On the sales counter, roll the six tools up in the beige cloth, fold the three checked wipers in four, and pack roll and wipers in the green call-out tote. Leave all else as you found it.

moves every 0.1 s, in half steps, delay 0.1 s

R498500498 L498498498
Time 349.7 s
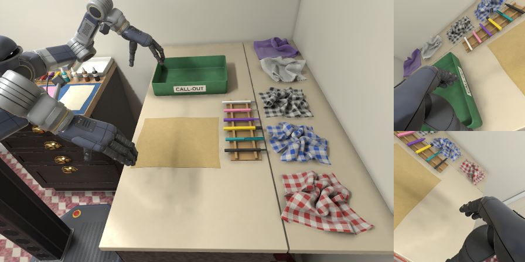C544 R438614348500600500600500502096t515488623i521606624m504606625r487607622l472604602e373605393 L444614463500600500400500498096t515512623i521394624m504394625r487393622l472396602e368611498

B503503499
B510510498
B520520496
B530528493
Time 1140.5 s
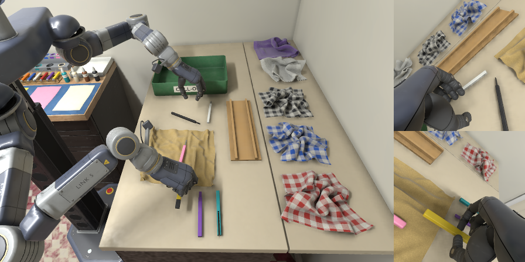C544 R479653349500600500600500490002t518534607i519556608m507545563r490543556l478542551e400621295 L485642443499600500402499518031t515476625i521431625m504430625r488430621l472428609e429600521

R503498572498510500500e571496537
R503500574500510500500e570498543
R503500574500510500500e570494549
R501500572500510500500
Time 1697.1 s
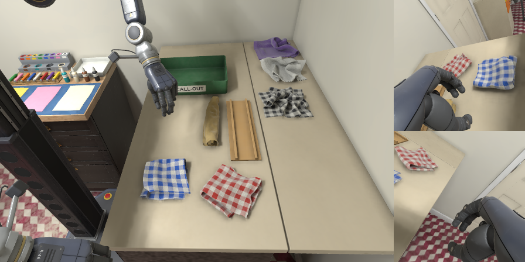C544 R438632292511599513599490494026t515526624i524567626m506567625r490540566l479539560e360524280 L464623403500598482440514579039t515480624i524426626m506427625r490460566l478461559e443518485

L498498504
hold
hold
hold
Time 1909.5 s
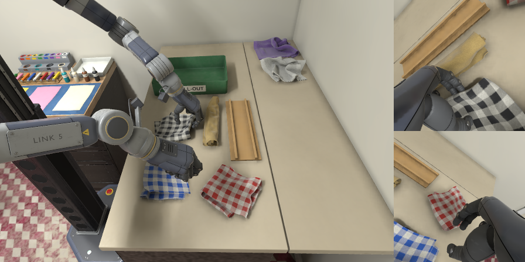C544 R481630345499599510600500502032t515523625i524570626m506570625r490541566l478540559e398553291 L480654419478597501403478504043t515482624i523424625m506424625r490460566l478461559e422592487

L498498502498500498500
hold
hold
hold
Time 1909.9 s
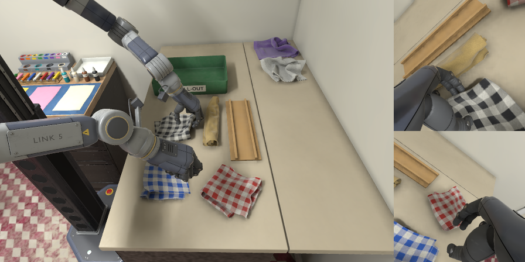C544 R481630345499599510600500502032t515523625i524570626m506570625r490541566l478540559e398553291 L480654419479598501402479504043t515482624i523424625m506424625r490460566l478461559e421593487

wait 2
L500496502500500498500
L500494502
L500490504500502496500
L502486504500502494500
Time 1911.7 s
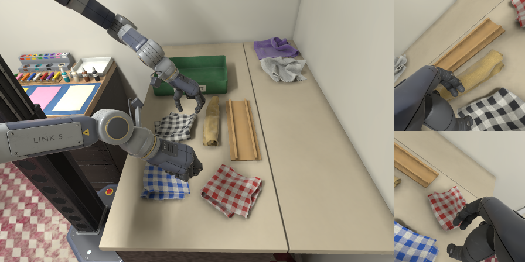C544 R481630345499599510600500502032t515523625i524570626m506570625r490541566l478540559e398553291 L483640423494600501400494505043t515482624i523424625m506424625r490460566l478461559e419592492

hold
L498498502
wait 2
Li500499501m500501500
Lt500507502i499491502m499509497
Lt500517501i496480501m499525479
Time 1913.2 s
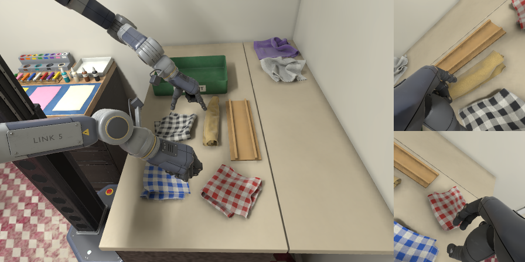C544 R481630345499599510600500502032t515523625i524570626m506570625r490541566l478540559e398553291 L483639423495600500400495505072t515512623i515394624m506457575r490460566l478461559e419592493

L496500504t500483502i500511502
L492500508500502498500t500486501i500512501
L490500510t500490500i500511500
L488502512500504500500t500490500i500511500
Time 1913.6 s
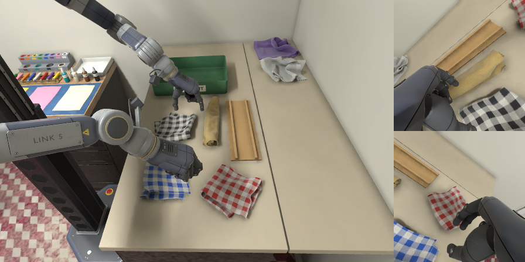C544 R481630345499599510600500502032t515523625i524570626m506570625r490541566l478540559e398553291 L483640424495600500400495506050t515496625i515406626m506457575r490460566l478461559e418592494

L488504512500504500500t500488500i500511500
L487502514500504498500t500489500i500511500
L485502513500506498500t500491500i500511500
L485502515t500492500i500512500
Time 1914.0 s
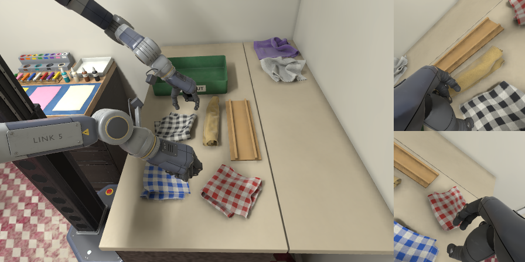C544 R481630345499599510600500502032t515523625i524570626m506570625r490541566l478540559e398553291 L481640426496600500400496509031t515484625i515419626m506457575r490460566l478461559e415593496

L485502513500504498500t500492500i500511500
L485502513500504498500t500496499i500506499m500500499
L485504513500504500500t500499499m500499500
L485502513500506500500t500497499i500504499
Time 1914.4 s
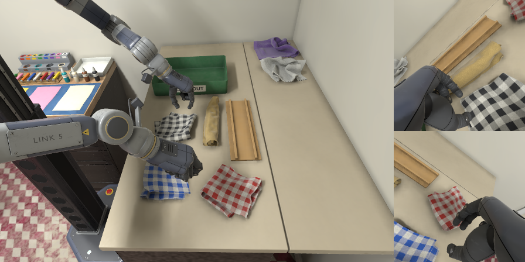C544 R481630345499599510600500502032t515523625i524570626m506570625r490541566l478540559e398553291 L478641429497600501401497512015t515475625i516432626m506457574r490460566l478461559e410594499

L485502515500506498500t501491498i501510498m500500498r500500498l500500499
L485502515500504498500t501484496i501516496m500500497r500500497l501500497
L485504513498504498500t500502501i499497501m501500500r500500499l501500500
L485504513498504500500t499506502i499493502m500500502r500500502
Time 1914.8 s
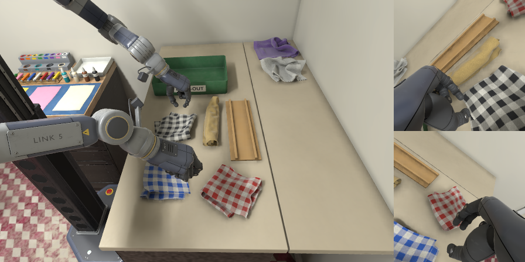C544 R481630345499599510600500502032t515523625i524570626m506570625r490541566l478540559e398553291 L475642432498600501401498516003t516467623i516441623m506456572r490460564l478461558e406595502

L487502514500504500500m500500502r500500502l500500502
L487502514500504498500r500500502
L485504513500504498500
L485504513500504498500
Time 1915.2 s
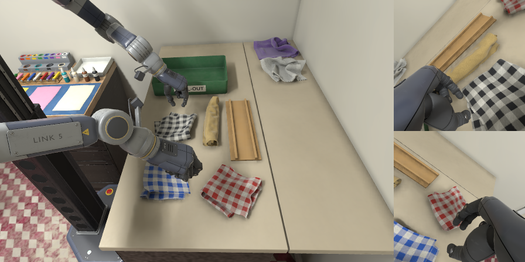C544 R481630345499599510600500502032t515523625i524570626m506570625r490541566l478540559e398553291 L473643434499600500402499519012t515473625i516435625m506456574r490460566l479461559e402594505

L487504514500504500500
L490508510500504500500
L490510508500504498500
L492510508500504500500
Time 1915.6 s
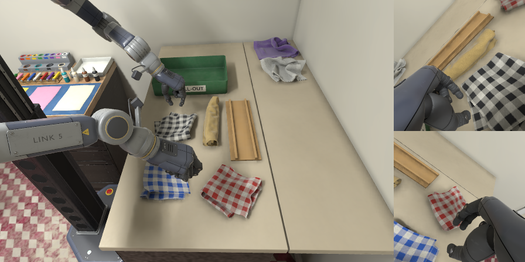C544 R481630345499599510600500502032t515523625i524570626m506570625r490541566l478540559e398553291 L470644437500600500403500522013t515473625i516435625m506456574r490460566l479461560e399594508

L492510508e500492510
L492512508500502500500
L492512508500502498500
L492512508500504498500
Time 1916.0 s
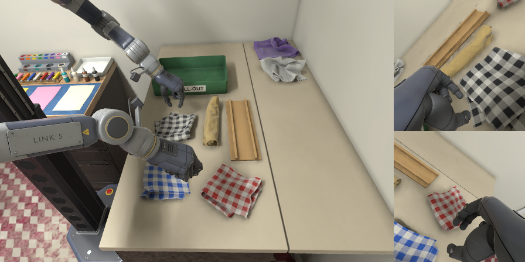C544 R481630345499599510600500502032t515523625i524570626m506570625r490541566l478540559e398553291 L469647438500600500403500525013t515473625i516435625m506456574r490460566l479461560e397593510

L490512506
L492512506500502500500
L492512506500504500500
L492510508
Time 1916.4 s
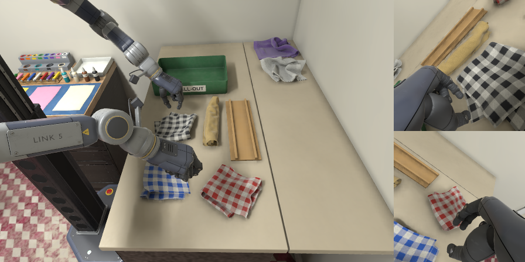C544 R481630345499599510600500502032t515523625i524570626m506570625r490541566l478540559e398553291 L467650439501600500404501527013t515473625i516435625m506456574r490460566l479461560e395592511

L492510506
L494506504498502500500
L496504502
hold
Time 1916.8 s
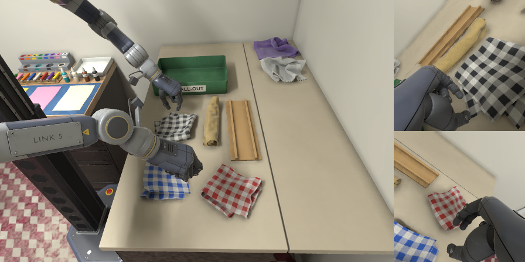C544 R481630345499599510600500502032t515523625i524570626m506570625r490541566l478540559e398553291 L466652440501600500404501529013t515473625i516435625m506456574r490460566l479461560e394592512

hold
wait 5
L498500500
L498502500500500498500
L498504500
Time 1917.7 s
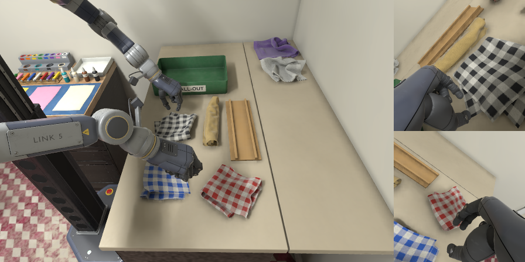C544 R481630345499599510600500502032t515523625i524570626m506570625r490541566l478540559e398553291 L466652440501600500404501529013t515473625i516435625m506456574r490460566l479461560e394592512

L498506502
L498508502
L498508502
L498508502
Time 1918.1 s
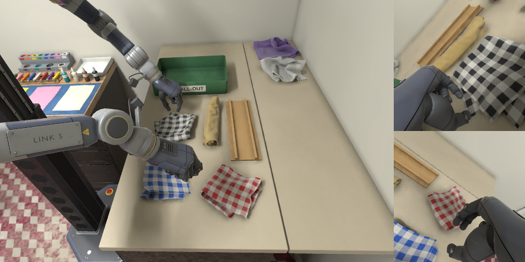C544 R481630345499599510600500502032t515523625i524570626m506570625r490541566l478540559e398553291 L466654440502600500404502529013t515473625i516435625m506456574r490460566l479461560e393592512

L498506500
L498506500
L498508502500500498500
L498508502
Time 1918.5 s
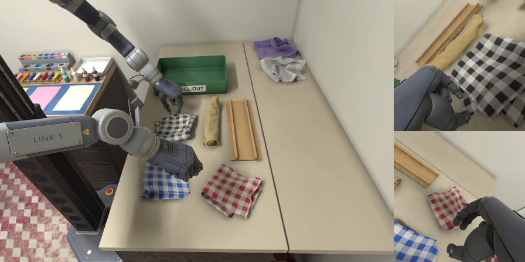C544 R481630345499599510600500502032t515523625i524570626m506570625r490541566l478540559e398553291 L466656440502600500404502529013t515473625i516435625m506456574r490460566l479461560e393593511

L498506500
L496504500
L498504500
L498502502
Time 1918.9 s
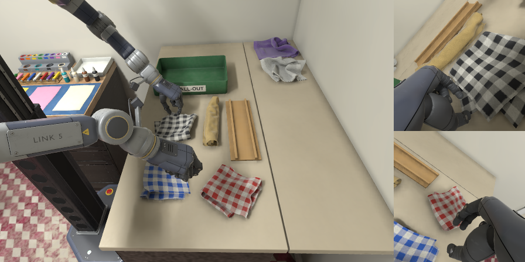C544 R481630345499599510600500502032t515523625i524570626m506570625r490541566l478540559e398553291 L466657440502600500404502529013t515473625i516435625m506456574r490460566l479461560e392594511

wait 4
L498502500
L498504500t500499499
hold
L498506502
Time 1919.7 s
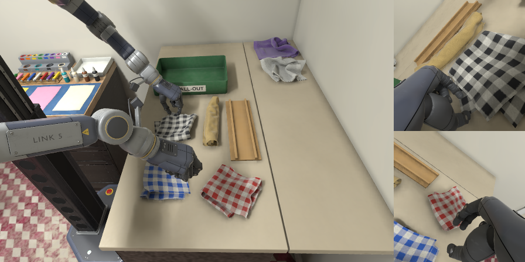C544 R481630345499599510600500502032t515523625i524570626m506570625r490541566l478540559e398553291 L466658440502600500404502529013t515473624i516435625m506456574r490460566l479461560e392594511

Lt501499500
Li499499500
Lt501500500i499500500
Lt501496499i500505499m500500499r500500499l500500499
L498504502t501491498i501509498m500500497r500500497l500500497
Lt501490498i501510497l501500497
Lt501493499i501506498m500500497r500500497
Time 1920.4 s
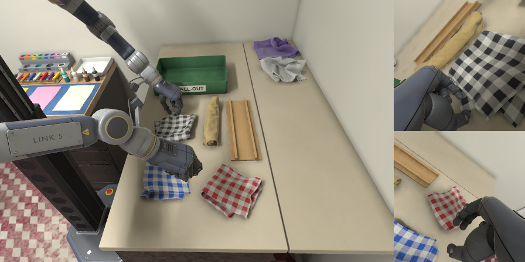C544 R481630345499599510600500502032t515523625i524570626m506570625r490541566l478540559e398553291 L466658440502600500404502529008t515470623i515438624m506456573r490460565l479461559e392594511

Lt500499500i500501500m500500497r500500497l501499497
Lt500502501i500497501m500500497
Lt499504502i499497502m500500497r500500497
Li499497502r500499499l500499499
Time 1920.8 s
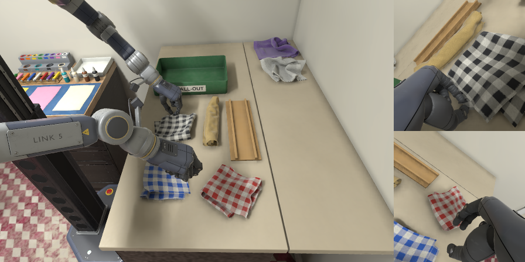C544 R481630345499599510600500502032t515523625i524570626m506570625r490541566l478540559e398553291 L466658440502600500404502529000t516464622i516443623m506456569r490460561l479460555e392594511

Li499497501m500500501l500500501
Lt500502501i500499501r500499501
Lm500500503r500500502l500501502
Lt500497499i500504499
Lt501491497i502510497m500500499r499500500
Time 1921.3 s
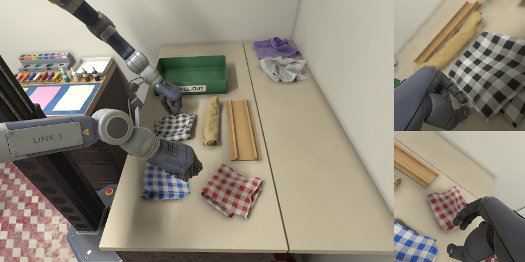C544 R481630345499599510600500502032t515523625i524570626m506570625r490541566l478540559e398553291 L466658440503600500404503529002t515466624i516442625m506456570r490459562l479460556e392594511

Lt501485495i502515494m500500497r500499498l500499498
Lt501488496i502512496r500500497
L498500500m500500497r500500497l501499498
Lm500500497r500499497l501499498
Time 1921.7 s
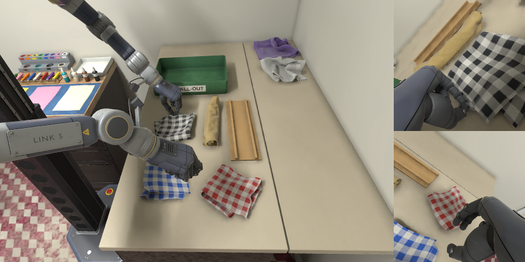C544 R481630345499599510600500502032t515523625i524570626m506570625r490541566l478540559e398553291 L466658440503600500404503529000t516461622i517447623m507456567r490459560l478460554e392594511

Lt501489496i502511495m500500497r500499497l500499498
L498502502t501488496m500500497
Lm500499498r499499498l500499498
Li502511496
Lm500499499
Lr500499499
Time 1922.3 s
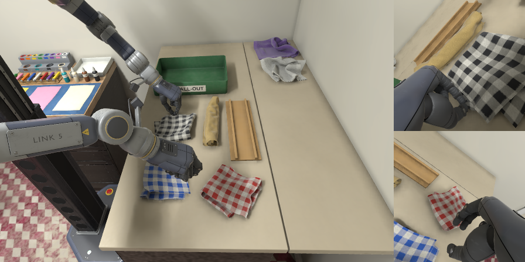C544 R481630345499599510600500502032t515523625i524570626m506570625r490541566l478540559e398553291 L466658440503600500404503529000t516461623i517447624m507455563r490458556l478458551e392594511

Lt501488496i502512495
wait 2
Lt501488496
Lt501488496
L498500502i502512495
hold
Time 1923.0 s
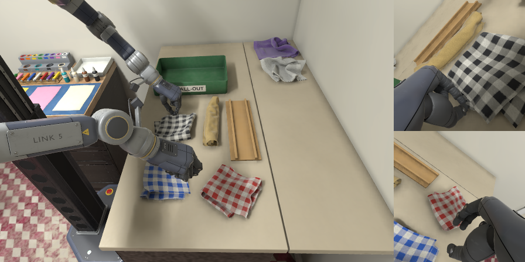C544 R481630345499599510600500502032t515523625i524570626m506570625r490541566l478540559e398553291 L466658440503600500404503529000t516459623i517449623m507455563r490457556l478458551e392594511

L498502500
Lt502490496
Lt502489496
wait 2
L498498502
hold
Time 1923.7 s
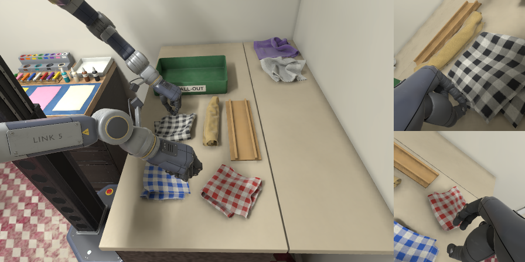C544 R481630345499599510600500502032t515523625i524570626m506570625r490541566l478540559e398553291 L466658440503600500404502529000t515459623i517449623m507455563r490457556l478458551e392594510

L498496500i502511496
L498492498
L498488498
L496488500500498500500t502488496i502512495
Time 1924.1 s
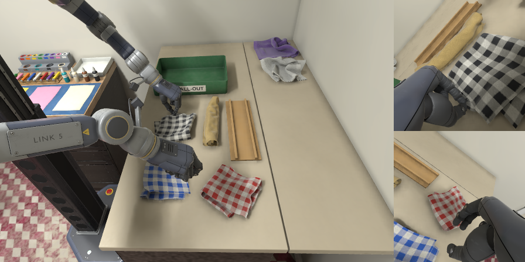C544 R481630345499599510600500502032t515523625i524570626m506570625r490541566l478540559e398553291 L466657440503600500404502529000t514459623i517449624m507455563r490457556l478458551e392594511

L496490500
L498492500
L498492500t502487495
L496490500t501501501i500498501m499502512r500503511l501503509
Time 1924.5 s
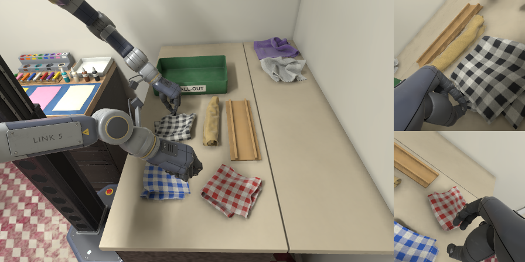C544 R481630345499599510600500502032t515523625i524570626m506570625r490541566l478540559e398553291 L466655440502600500404502528000t514459623i517449624m507455563r490457556l478458551e392593511

Lt501499501i500500501
L498498500
Lt501496501i500503500m500499503
Li500502500
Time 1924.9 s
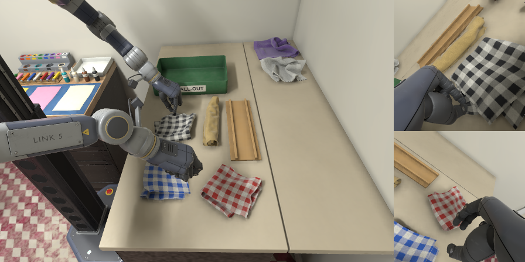C544 R481630345499599510600500502032t515523625i524570626m506570625r490541566l478540559e398553291 L466654440502600500404502528000t514460625i517447626m506457574r490460566l479461560e393593511

L498498502t501500500i500499500
Lt501510500i499489501
L498496502t501517499i499481500
L498494502t500519499i498478500
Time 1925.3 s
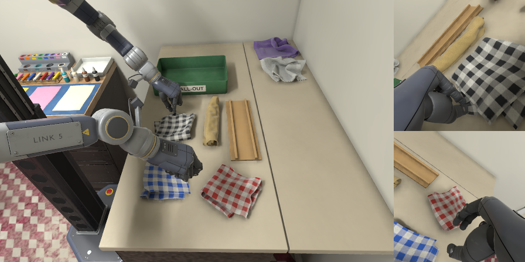C544 R481630345499599510600500502032t515523625i524570626m506570625r490541566l478540559e398553291 L466654440502600500404502528003t515467625i516441627m506456574r490460566l479461560e392593511

Lt500514499
L498496502
L500494502i500498499
L500494502
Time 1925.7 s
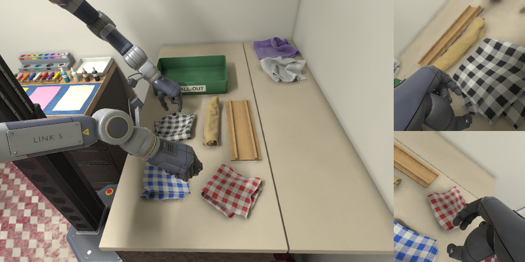C544 R481630345499599510600500502032t515523625i524570626m506570625r490541566l478540559e398553291 L466653440502600500404502528024t515480624i515426626m506456574r490460566l479461560e393593511

L498494502
hold
L498496502500498500500
L498494502
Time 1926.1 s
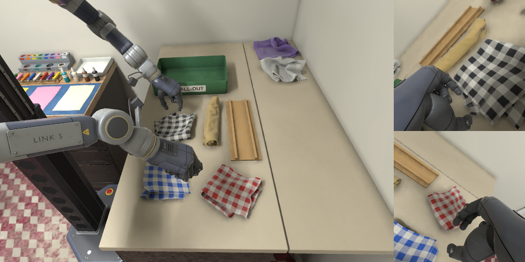C544 R481630345499599510600500502032t515523625i524570626m506570625r490541566l478540559e398553291 L466652440502600500404502528025t515481624i515426625m506456574r490460566l479461560e393593511

L498494502
L498494502
hold
L498496502
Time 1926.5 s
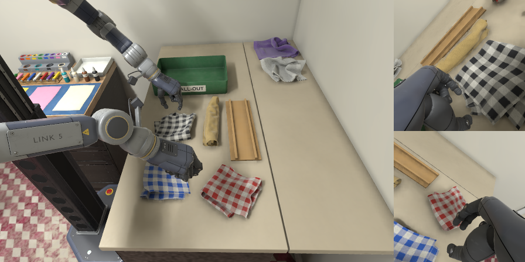C544 R481630345499599510600500502032t515523625i524570626m506570625r490541566l478540559e398553291 L466651440502600500404502527025t515481624i515426625m506456574r490460566l479461560e393593512

L498496502
L498496502
hold
L498498500
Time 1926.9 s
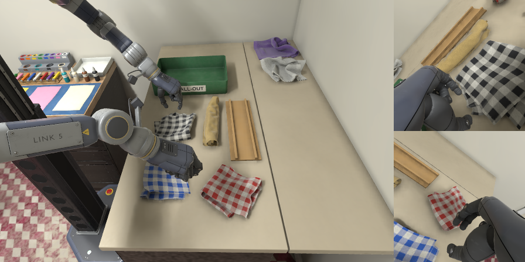C544 R481630345499599510600500502032t515523625i524570626m506570625r490541566l478540559e398553291 L466650440502600500404502527025t515481624i515426625m506456574r490460566l479461560e393592512

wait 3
Lt500502501i500497501m500500502
Lt500509502i501488502m499498516
Lt500520501i503481501m499486536
Lt500527499i506475499m499455547
Lt500523497m500441534
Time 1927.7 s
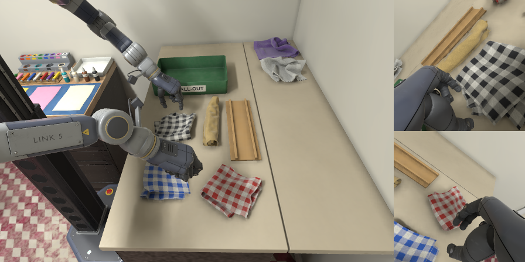C544 R481630345499599510600500502032t515523625i524570626m506570625r490541566l478540559e398553291 L466650440502600500404502527048t515494626i517411627m505451600r490460566l479461560e393593512

Li506487497m501457515
Lm501475501
Lm501490500
Lt500499500i501500500m501502500
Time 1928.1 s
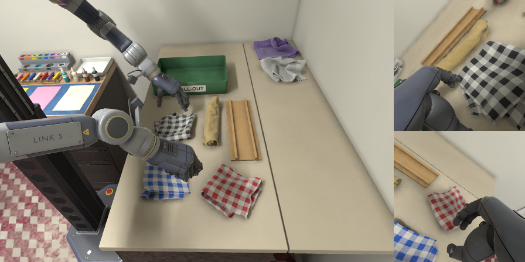C544 R481630345499599510600500502032t515523625i524570626m506570625r490541566l478540559e398553291 L466650440502600500404502527096t515512623i523397625m506400625r490460566l479461560e393593512

Lt500490501i500508500m500512500
L498500500500498502500t500485501i500509500m500512500
L498500500500496502500t500485501i500508499m500512500
L498502500500494500500t500487500i500508499m500512500
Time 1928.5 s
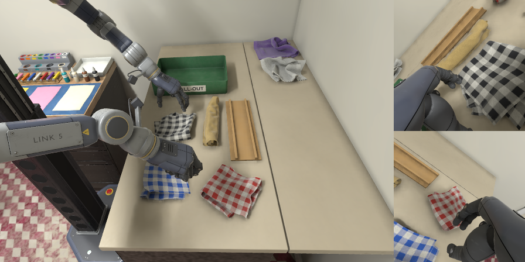C544 R481630345499599510600500502032t515523625i524570626m506570625r490541566l478540559e398553291 L466650440501600500403501526079t515501624i524407626m506407625r490460566l479461560e393593511

L498502500500492500500t500487500i500511500m500512500
L498500500500494500500t500487500i500512500m500512500
L498500500500494500500t500488500i500512500m500511500
L498500500500494500500i500510500m500505500
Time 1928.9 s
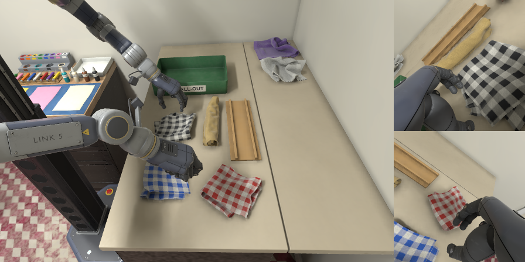C544 R481630345499599510600500502032t515523625i524570626m506570625r490541566l478540559e398553291 L466651440501600500402501522054t515487624i524417626m506419625r490460566l479461560e392594510

L500500500500494500500t500498500i500505500m500504500
L498502498500494500500t500498500i500504500
L496502498500494500500m500503500r500500499
L498500500500492500500t500501500i500501500m500501500
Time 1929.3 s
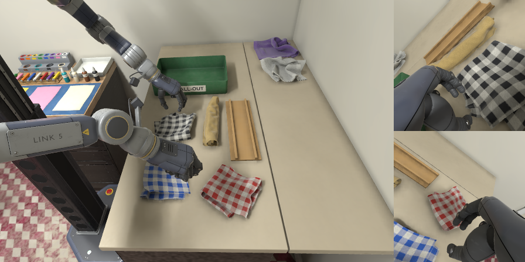C544 R481630345499599510600500502032t515523625i524570626m506570625r490541566l478540559e398553291 L466651439501600500401501517039t515481624i524426625m506427625r490460566l479461560e391596507

L498500500500492498500t500499500
L498502498500494500500
L498502500500494500500
L498500500500494500500
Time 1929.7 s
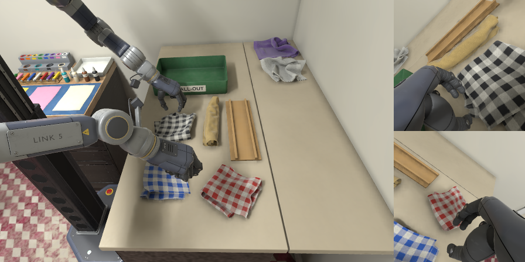C544 R481630345499599510600500502032t515523625i524570626m506570625r490541566l478540559e398553291 L466651439501600500401501511038t515480624i524427625m506427625r490460566l479461560e390598505

L498500500500494500500
L498500500500494500500
L498500500500494500500
L498502498498494500500
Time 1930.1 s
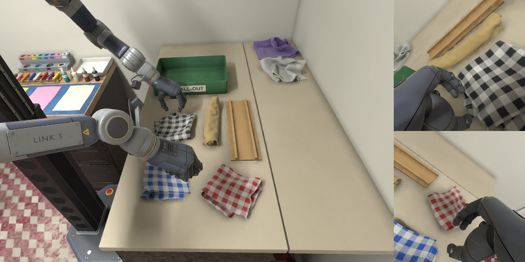C544 R481630345499599510600500502032t515523625i524570626m506570625r490541566l478540559e398553291 L466652439501600500400501507037t515479624i524427625m506427625r490460566l479461560e390599503

L498502498500494500500
L498500500500494500500
L498500500500494500500
L498502502500492500500
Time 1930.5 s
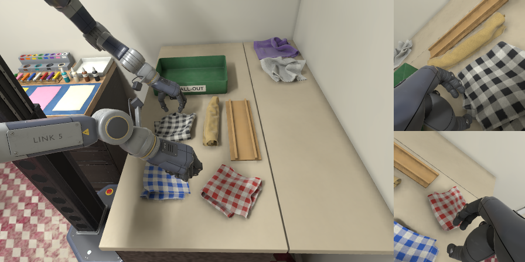C544 R481630345499599510600500502032t515523625i524570626m506570625r490541566l478540559e398553291 L466652438501600500400501502037t515479624i524427625m506427625r490460566l479461560e389601501

L498502500500494500500
L498500500500496500500
hold
hold
